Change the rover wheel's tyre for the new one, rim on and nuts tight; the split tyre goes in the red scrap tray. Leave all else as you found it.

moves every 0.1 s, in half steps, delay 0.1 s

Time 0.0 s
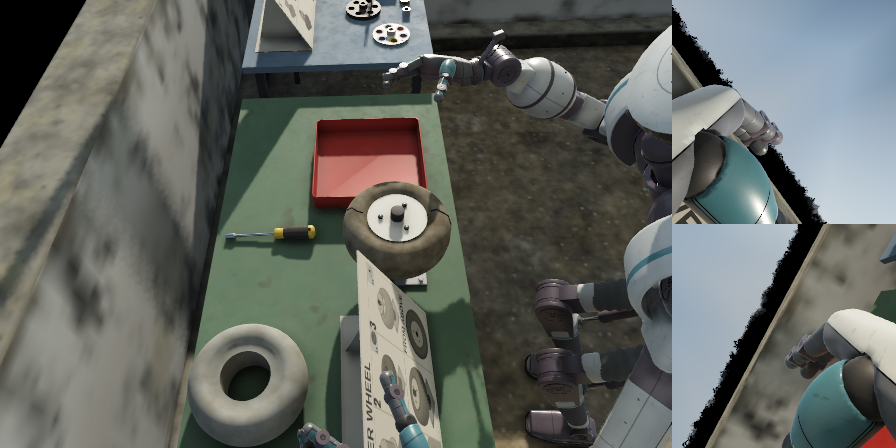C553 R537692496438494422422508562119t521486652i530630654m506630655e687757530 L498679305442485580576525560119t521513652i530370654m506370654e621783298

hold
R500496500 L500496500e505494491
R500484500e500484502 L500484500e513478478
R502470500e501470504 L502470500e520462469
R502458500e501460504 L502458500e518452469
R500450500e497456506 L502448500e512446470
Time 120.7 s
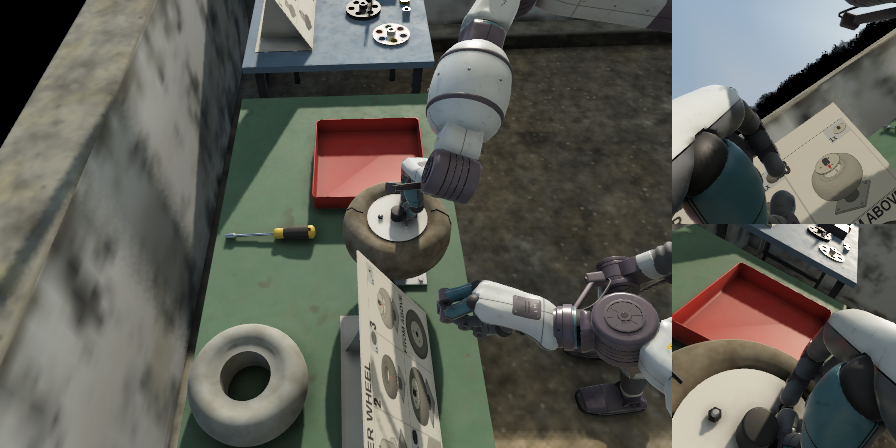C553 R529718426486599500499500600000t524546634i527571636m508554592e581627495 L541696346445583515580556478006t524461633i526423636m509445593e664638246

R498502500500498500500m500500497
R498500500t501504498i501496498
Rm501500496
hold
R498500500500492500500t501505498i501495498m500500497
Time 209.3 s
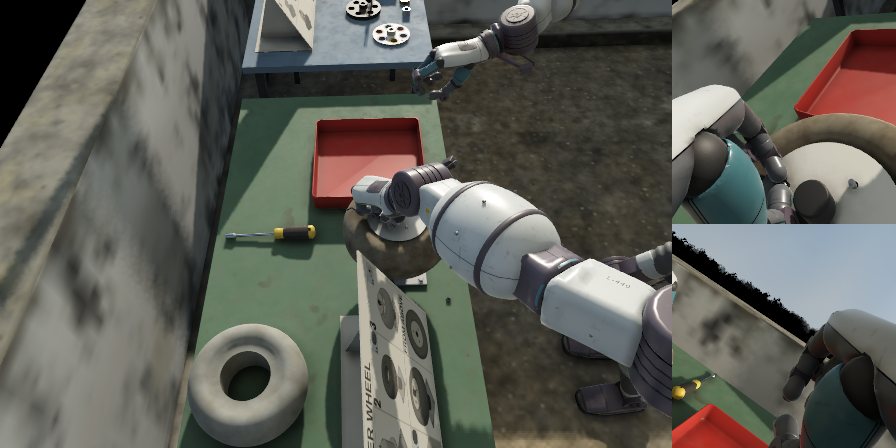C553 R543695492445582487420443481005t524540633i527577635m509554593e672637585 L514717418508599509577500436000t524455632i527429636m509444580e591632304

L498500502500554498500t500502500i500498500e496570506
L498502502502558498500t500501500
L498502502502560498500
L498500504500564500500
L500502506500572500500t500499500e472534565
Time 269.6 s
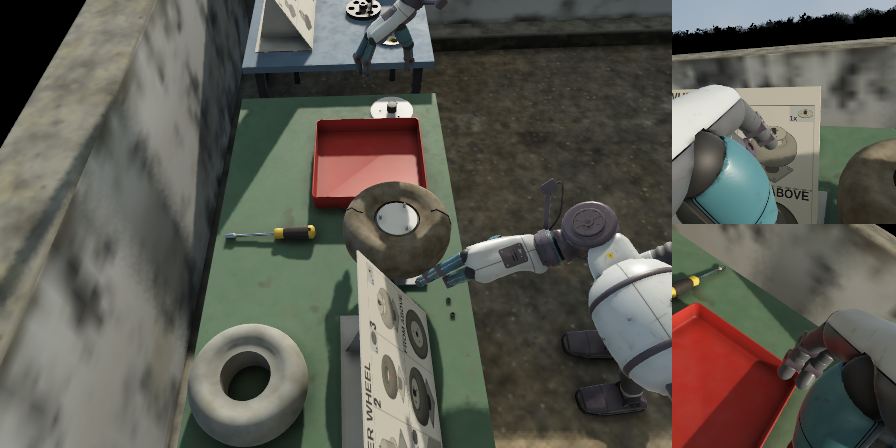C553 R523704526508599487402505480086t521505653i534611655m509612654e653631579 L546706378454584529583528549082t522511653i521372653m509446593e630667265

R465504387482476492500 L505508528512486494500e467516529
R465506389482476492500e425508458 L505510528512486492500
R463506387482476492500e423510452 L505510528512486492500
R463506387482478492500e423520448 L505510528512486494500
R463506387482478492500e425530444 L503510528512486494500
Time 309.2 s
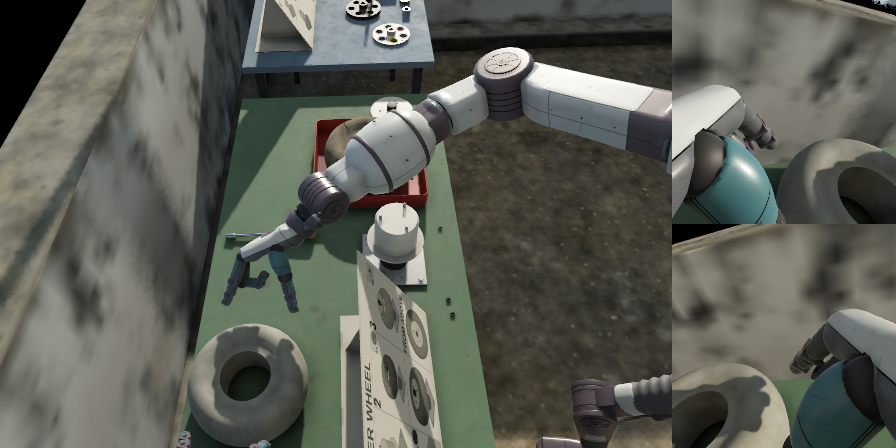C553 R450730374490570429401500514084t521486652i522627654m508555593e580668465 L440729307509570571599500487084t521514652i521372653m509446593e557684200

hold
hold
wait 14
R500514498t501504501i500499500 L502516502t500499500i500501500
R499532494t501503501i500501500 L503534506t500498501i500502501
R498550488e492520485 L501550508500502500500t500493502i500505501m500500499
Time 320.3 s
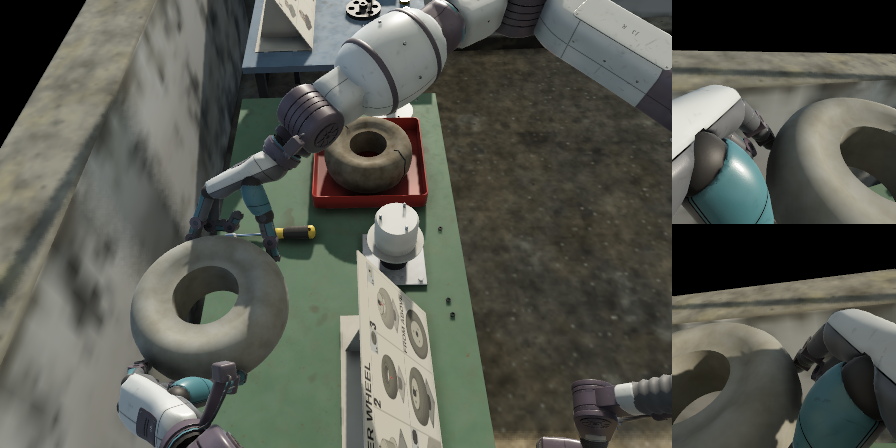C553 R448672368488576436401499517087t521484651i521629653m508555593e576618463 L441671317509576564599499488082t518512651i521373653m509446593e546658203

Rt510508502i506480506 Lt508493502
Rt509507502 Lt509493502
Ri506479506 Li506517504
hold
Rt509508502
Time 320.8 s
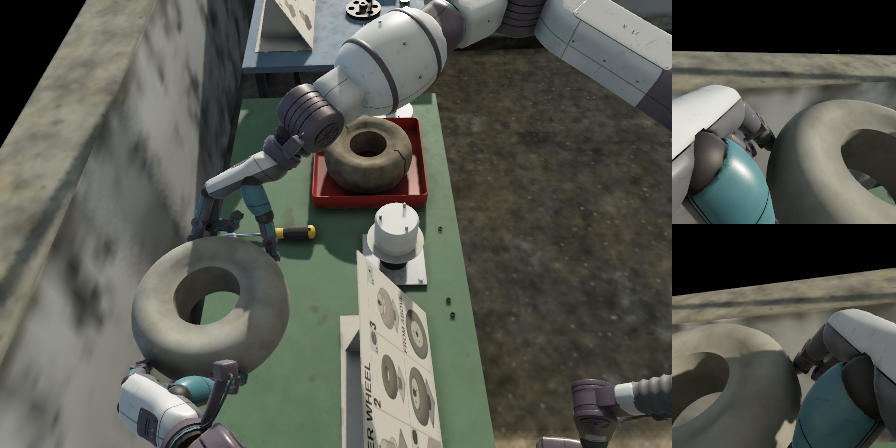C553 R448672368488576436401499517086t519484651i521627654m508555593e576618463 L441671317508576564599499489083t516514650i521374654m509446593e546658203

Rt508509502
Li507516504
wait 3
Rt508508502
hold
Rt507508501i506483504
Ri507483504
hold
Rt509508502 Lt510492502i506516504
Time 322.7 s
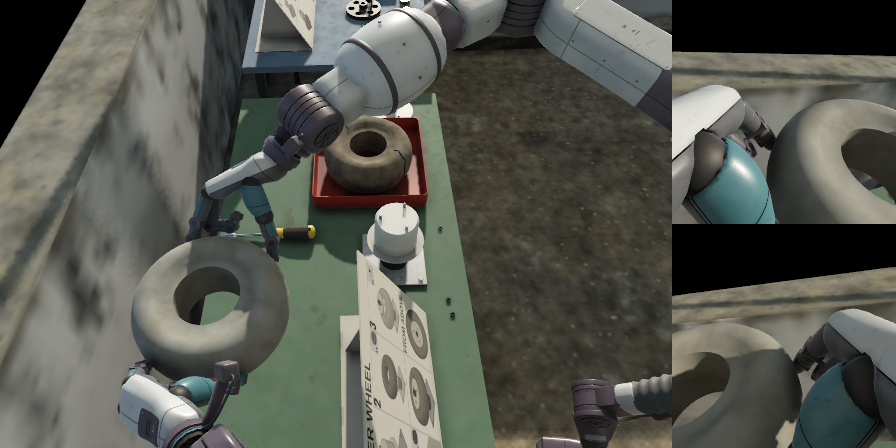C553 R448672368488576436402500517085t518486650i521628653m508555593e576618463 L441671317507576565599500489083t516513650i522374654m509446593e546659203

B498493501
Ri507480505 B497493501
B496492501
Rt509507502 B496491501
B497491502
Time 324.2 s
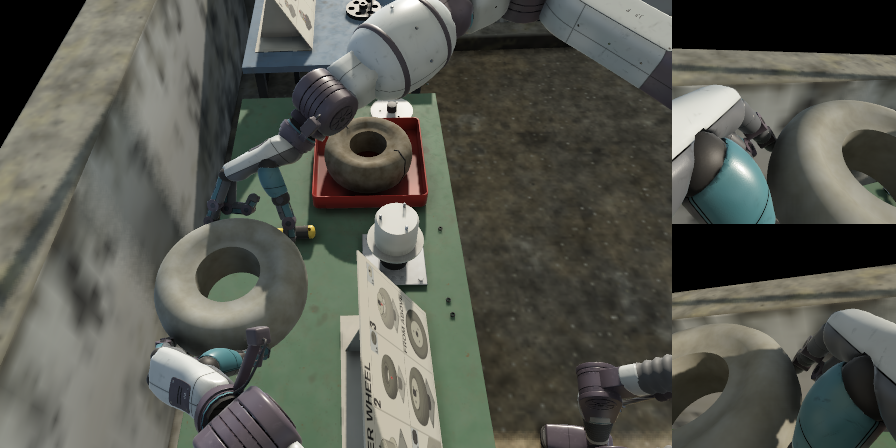C553 R454672377489576436401500516085t518485650i522627653m508555593e581618474 L448671326506576565600500491084t517515650i522375654m509446593e555659213

B500499500
hold
Rt509508502i506483504 B499498500
Lt511491502 B498497500
Lt511492502 B498495501
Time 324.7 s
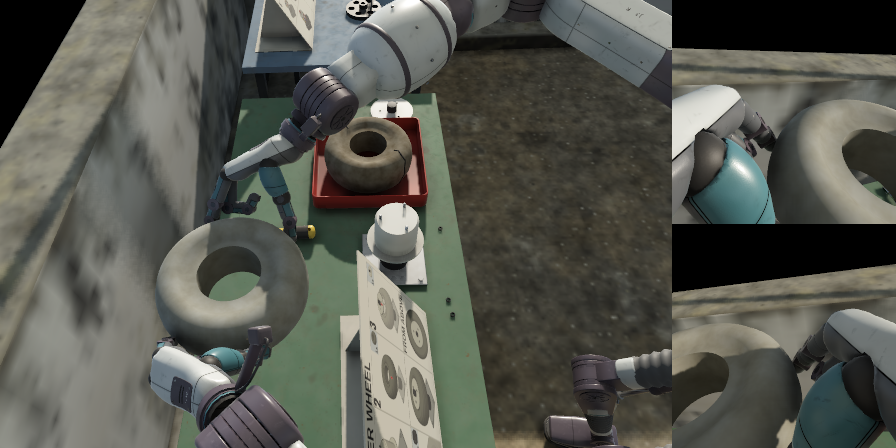C553 R455672378490576436401500516085t518485650i522628653m508555593e581618475 L448671326506576565600500491084t517515651i522375654m509446593e556659214

Lt511492502i505515504 B498494501
Lt510492502 B497493501
Li505516504 B497492501
Lt510494501 B497491502
B496491502
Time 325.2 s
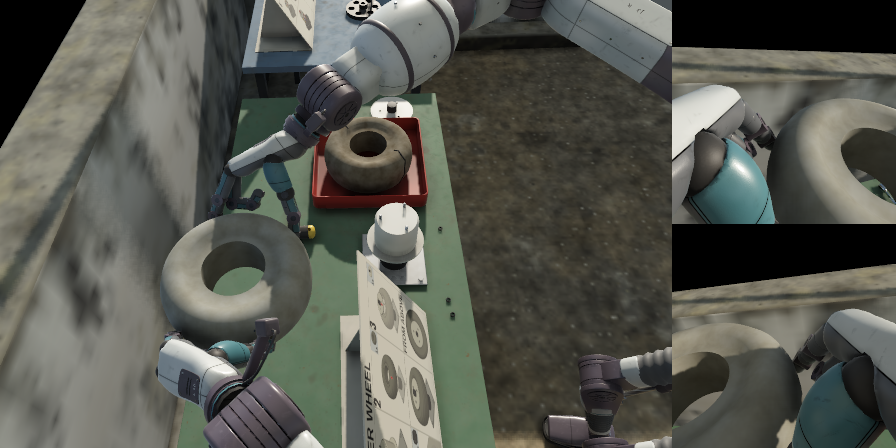C553 R456672380490576436401500516085t518486650i522628653m508555593e583618478 L450671328507576565600500490082t517512651i522373654m509446593e558659216

B496491501
Lt508494502 B496491501
Lt508494501 B496491502
Lt510494502 B497491502
Rt509507502 B497492501
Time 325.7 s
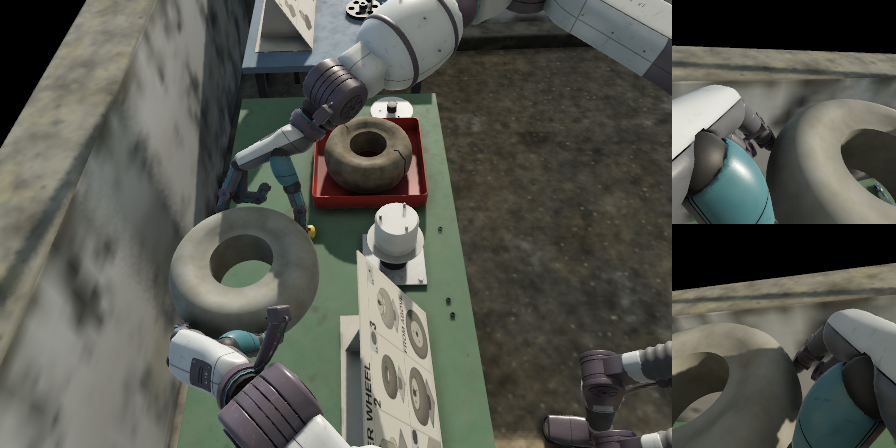C553 R459672383490576435401500515085t518486650i522628653m508555593e584618482 L453671332506576565600500492083t516514650i521374654m509446593e561659220

Li506516504 B497493501
B498494501
B498495501
B499496501
Rt510508502
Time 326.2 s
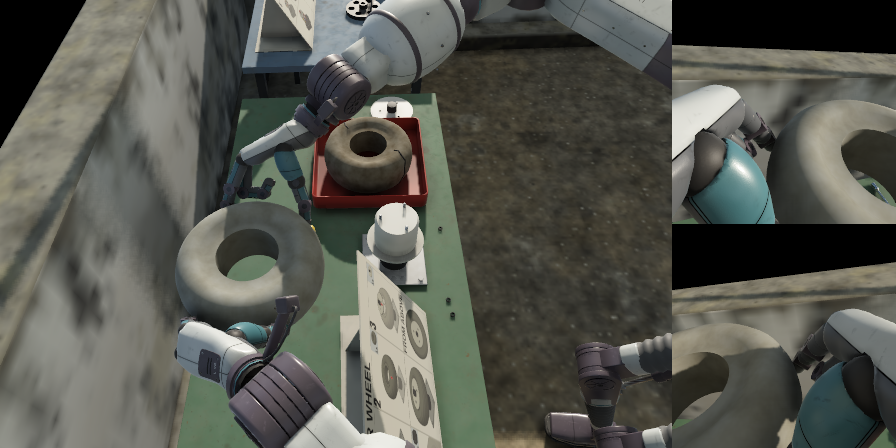C553 R461672386490576435401500514086t518485650i522628653m508555593e586618485 L455671334505576565600500492084t516515650i521375654m509446593e564658223

B500499500
B499499500
Ri505482504 B499498500
Lt511493502 B498496500
B498494501
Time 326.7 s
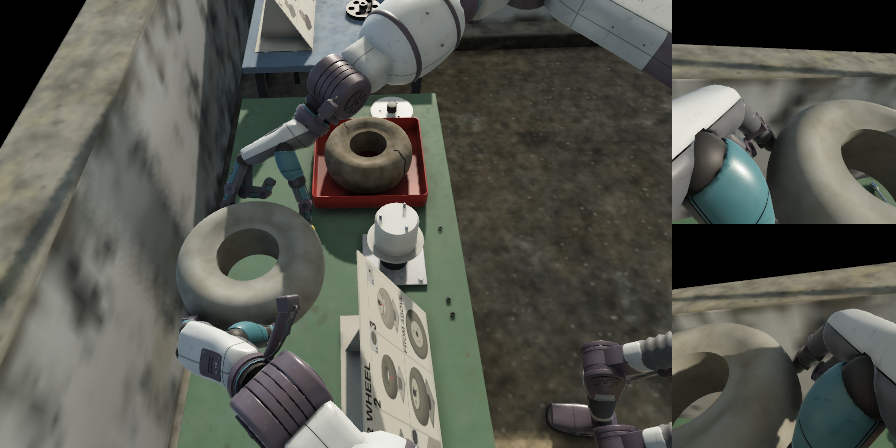C553 R461672387491576435401500514085t519485650i522628653m508555593e586618486 L455671335505576565600500492083t516514650i521375654m509446593e564659224

Lt511493502 B497493501
B497493501
Li507515504 B497492501
B496491502
B496491502
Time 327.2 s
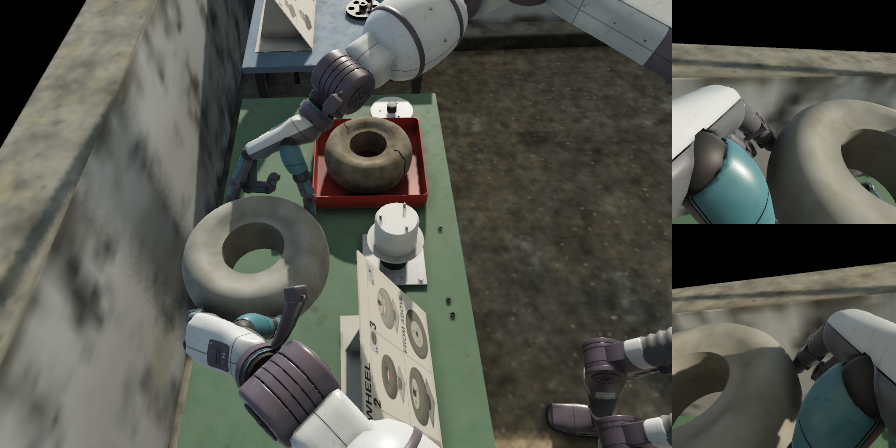C553 R463672390491576435401500514085t519485650i521627653m508555593e587618489 L457671338505576565600500492083t516514650i521374654m509446593e566659227

B496491502
B497490501
Li506516504 B497491501
Ri506483505 B497492501
Lt511493502 B497492502
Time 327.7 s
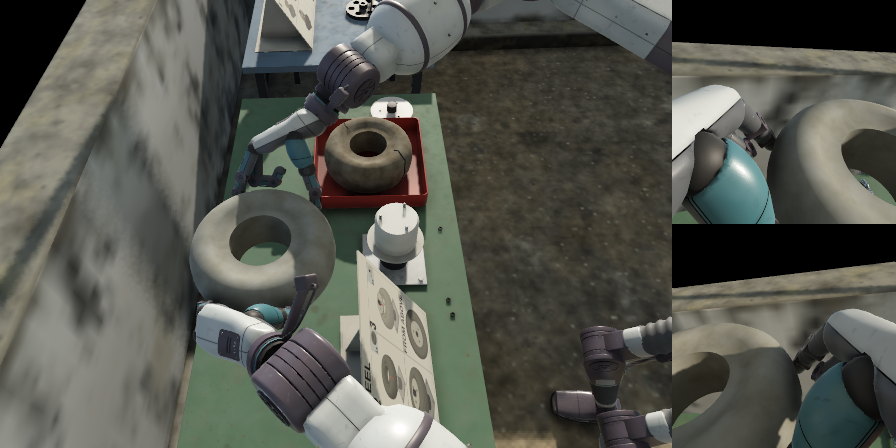C553 R465672393491576435401500513085t519485650i521628653m508555593e589618493 L460671341505576565600500493083t516514650i522374654m509446593e570658231

B497493502
B497495501
Ri507482504 B498496500
hold
Lt511493502
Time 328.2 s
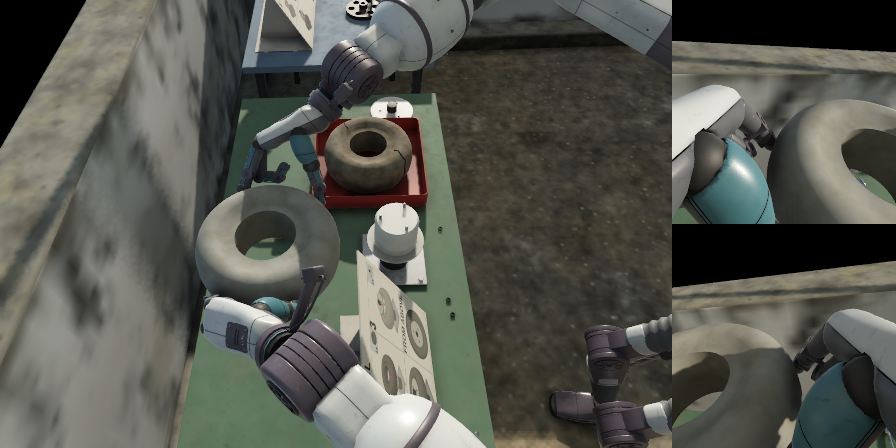C553 R467672395491576435401500513085t519485650i521628653m508555593e590618496 L462671343505576565600499494083t517514650i522374654m509446593e572658234

Li505516504 B500499500
B499498501
B498497501
Lt512493502 B498495501
B498493501
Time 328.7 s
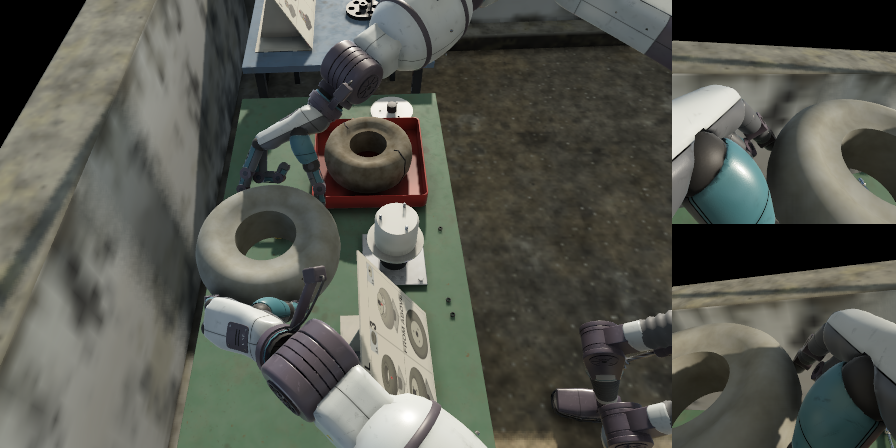C553 R467672396492576435401500513085t519485650i521628653m508555593e590618497 L462671344505576565600500494083t517514650i522374654m509446593e573659235

B497493501
B497492501
B497491501
B496491502
B496491502
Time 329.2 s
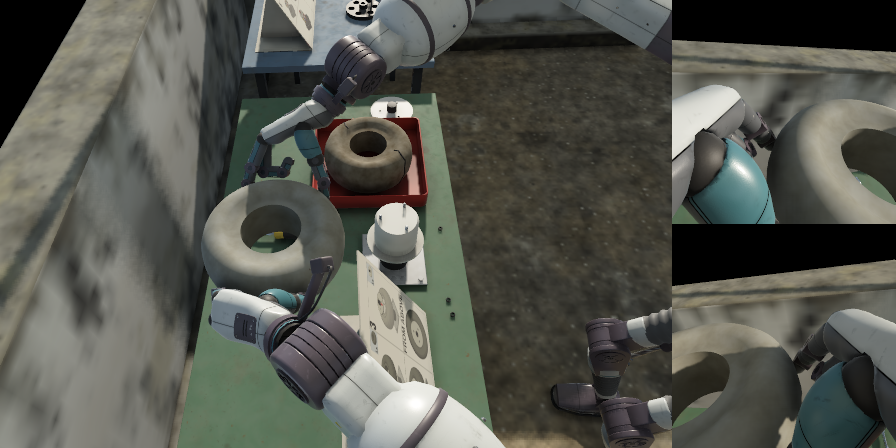C553 R469672399492576435401500512085t519485650i521628653m508555593e592618500 L464671347504576565600500494083t517514650i522374654m509446593e575659238

B496491501
B496491501
B497491501
B497492502
L506498522 B497493501
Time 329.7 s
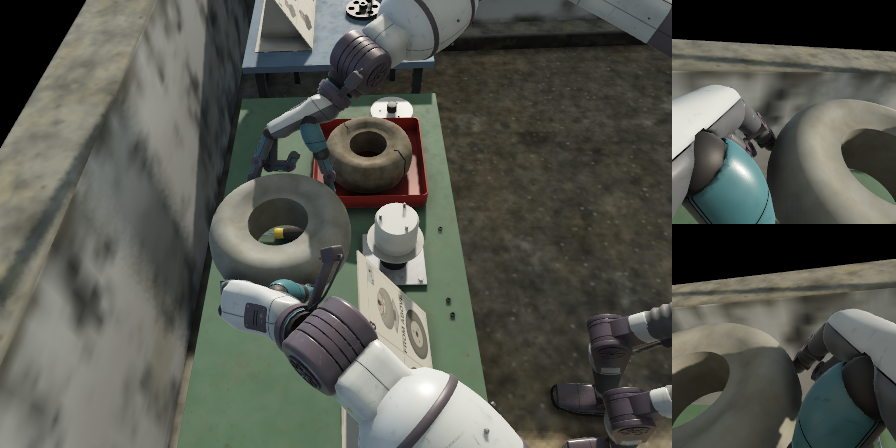C553 R471672402492576435401500512085t519485650i521628653m508555593e593618505 L466671350504576565600500494083t517514650i522374654m509446593e578659242

B498494501
B498495501
hold
B499498500
hold
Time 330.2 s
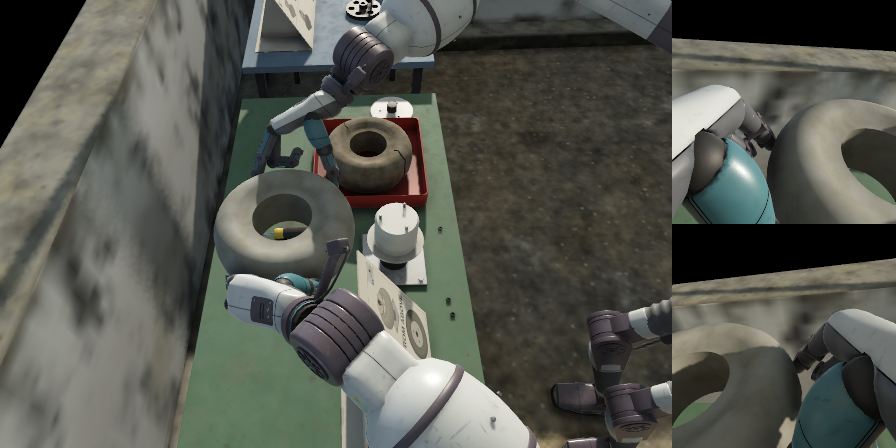C553 R472672404493576435401500511085t519485650i521628653m508555593e594618507 L468671353504576565600500495083t517514650i522374654m509446593e580659245

hold
Ri507482505 B499498500
Lt512493502 B498495501
B498494501
B498493501
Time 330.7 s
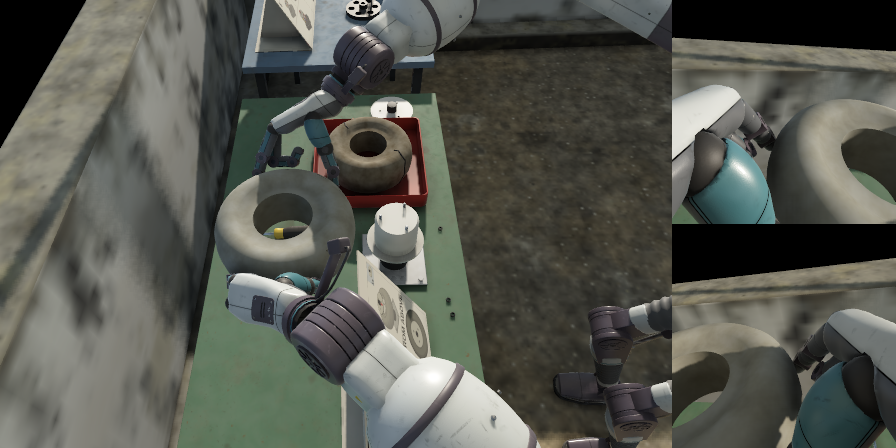C553 R473672405493576435401500511085t519485650i521628653m508555593e595618508 L469671353504576565600500495083t517514650i522374654m509446593e581659246

B497492501
B496492502
B496491502
B497491501
B497491501
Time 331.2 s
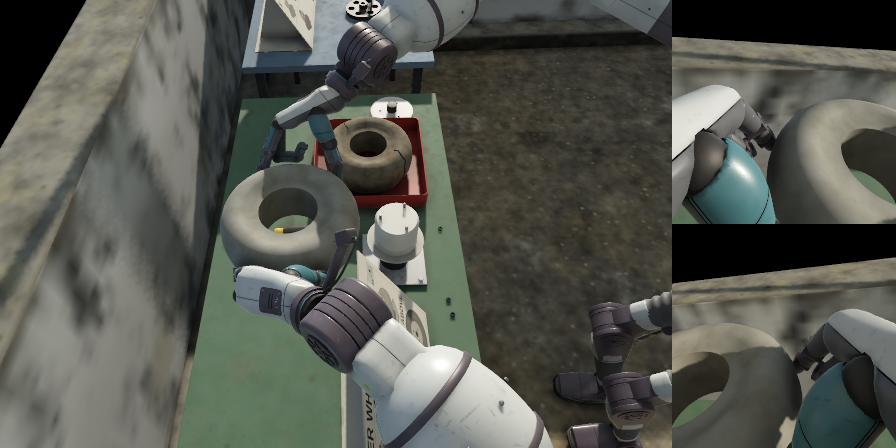C553 R475672408493576435401500511085t519485650i522628653m508555593e596618512 L471671356503576565600500495083t517514650i522374654m509446593e584659249

Lt512493502 B496491502
B496491502
B497491501
B497492501
B497494501
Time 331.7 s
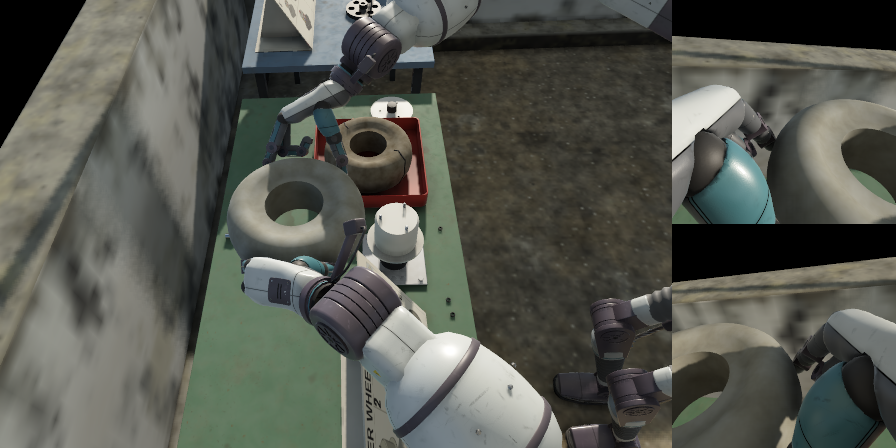C553 R477672412493576435401500510085t519485650i522628653m508555593e598618516 L473671360503576565600500496083t517514650i522374654m509446593e587659254

B498495501
B499496501
hold
hold
B499499500
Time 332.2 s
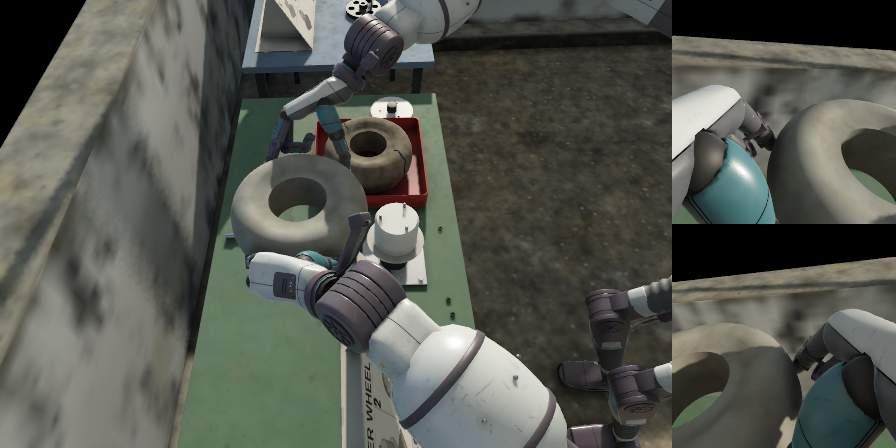C553 R478672414494576435400500510085t519485650i522628653m508555593e598618518 L475671362503576565600500496083t517514650i522374654m509446593e588659256

B499498500
B498496500
B498495501
B498494501
B497493501
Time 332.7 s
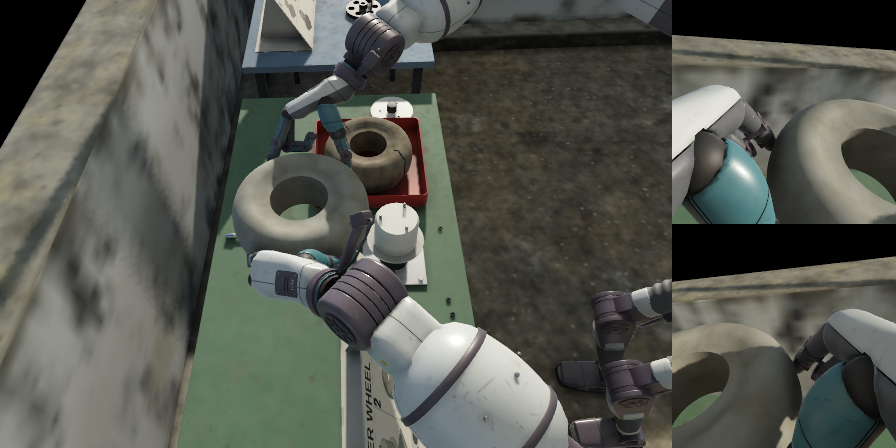C553 R479672415494576435400500510085t519485650i522628653m508555593e599618519 L475671363503576565600500496083t517514650i522374654m509446593e589659257

B497492501
B497491502
B496490502
B496490501
B496491501
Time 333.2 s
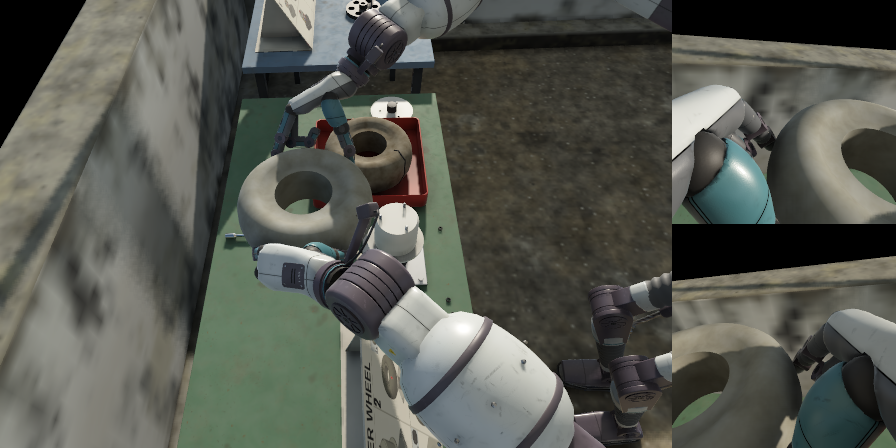C553 R480672418494576435400500509085t519485650i522628653m508555593e600618523 L477671366502576565600500497083t517514650i522374654m509446593e592659261

B496491502
Lt512493502 B497491502
B497492501
B497493501
B497494501
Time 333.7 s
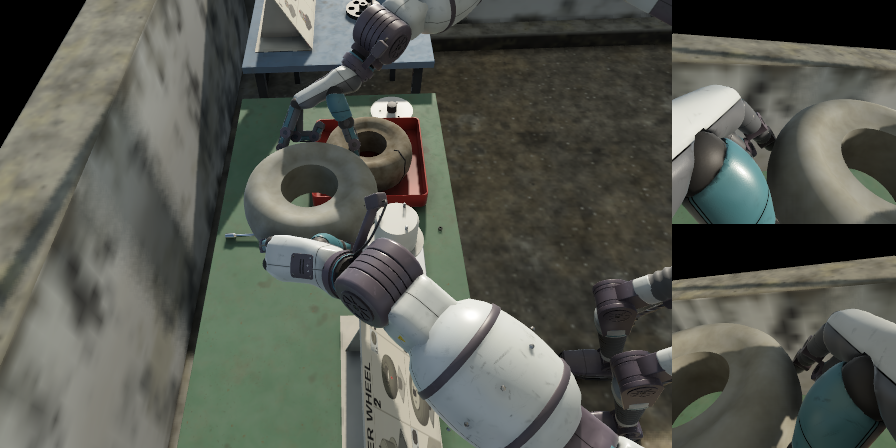C553 R483672422494576435400500509085t519485650i522628653m508555593e602618527 L480671370502576565600500497083t517514650i522374654m509446593e595659265

B498495501
B499497501
B499498500
hold
B500499500
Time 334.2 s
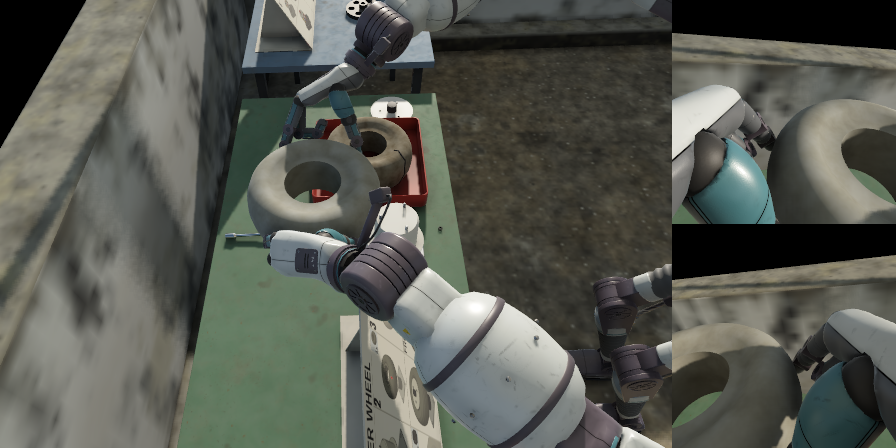C553 R484672423494576435400500508085t519485650i522628653m508555593e603618529 L481671371502576565600500498083t517514650i522374654m509446593e596659267

B500498501
B499496501
B498495501
B497494501
B497492501
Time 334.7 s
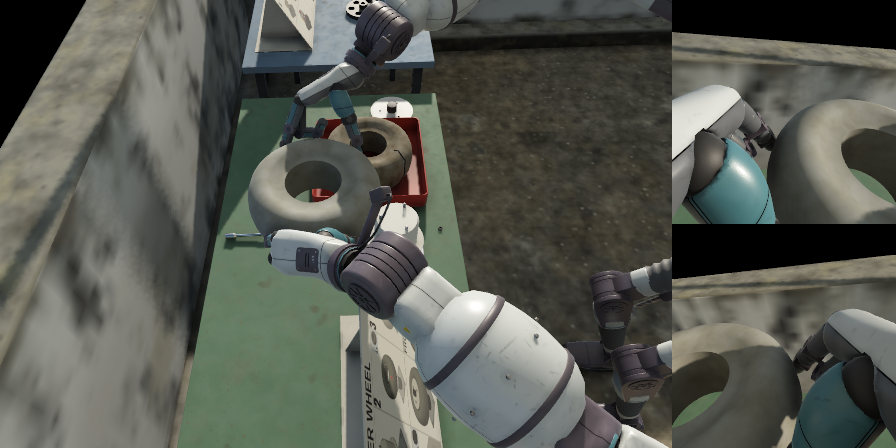C553 R484672424495576435400500508085t519485650i522628653m508555593e603618531 L481671372502576565600500498083t517514650i522374654m509446593e597659268

B496491501
B496491501
B496491502
B497491502
B497491502
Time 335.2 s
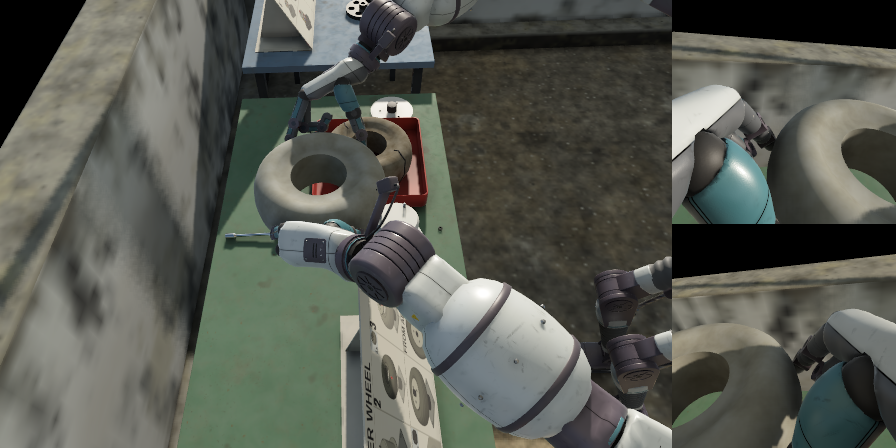C553 R486672428495576435400500508085t519485650i522628653m508555593e604618535 L484671376501576565600500498083t517514650i522374654m509446593e600659272

B496491501
B496491501
B497492501
B498493501
B498495501
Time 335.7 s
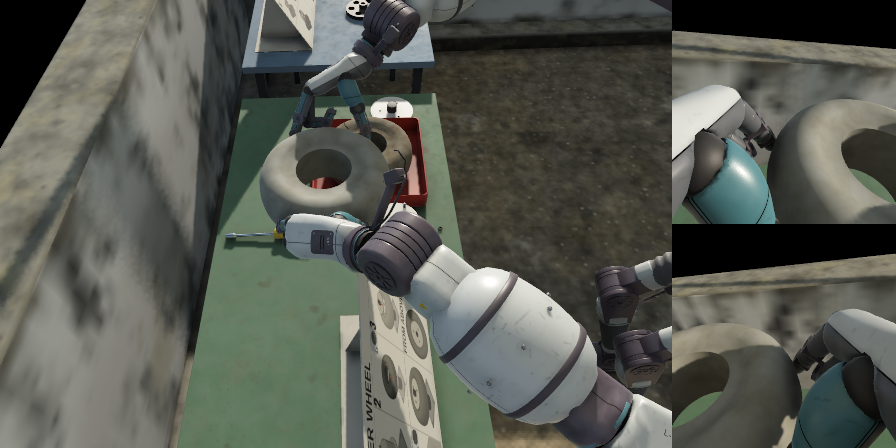C553 R488672431495576435400500507085t519485650i522628653m508555593e606618539 L486671379501576565600500499083t517514650i522374654m509446593e603659276

B498496501
B498497501
hold
B500499500
B499497500
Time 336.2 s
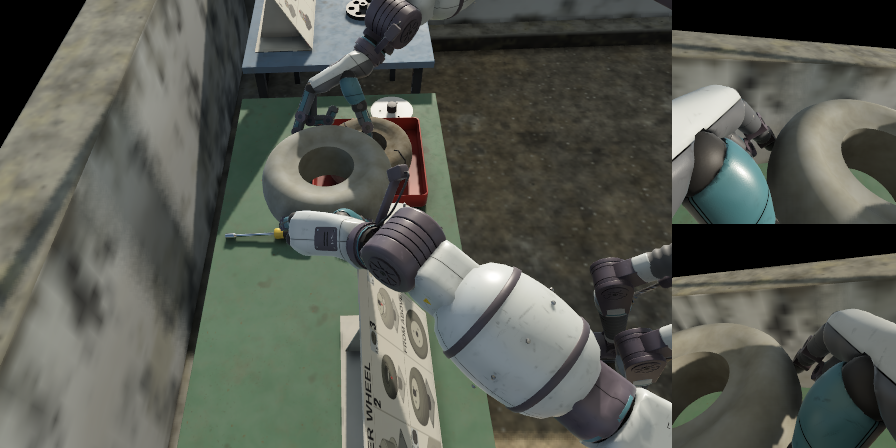C553 R489672433495576435400500507085t519485650i522628653m508555593e606618541 L487671381501576565600500499083t517514650i522374654m509446593e604659278

B498495501
B497493501
B497492501
B497492501
B497492501
